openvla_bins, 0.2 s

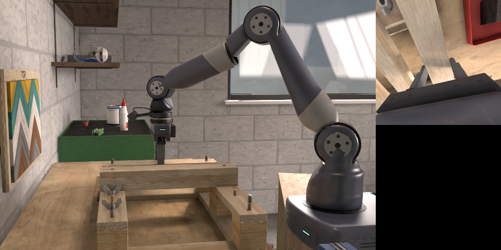R -84 112 1278, -3 99 13, -17 -13 98, 57. Base. Camera 403, 1 -99 -13

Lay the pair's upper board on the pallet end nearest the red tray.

128 128 128 127 128 127 168 128 128 128
